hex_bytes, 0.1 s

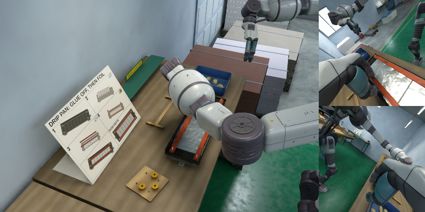R 453 773 1333, -6 96 -27, -22 -28 -93, 35, tips 21 31 153, 29 85 155, 6 86 155. L 148 860 1067, -1 100 0, -70 0 -72, 32, tips 22 -32 153, 30 -85 155, 6 -84 155. Base. Camera 962, 0 64 77, 100 0 0

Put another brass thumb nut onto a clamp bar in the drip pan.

800800800800800800B5D800800800800800800800800800852921804800800800BB2800800800800800800800800800800800800
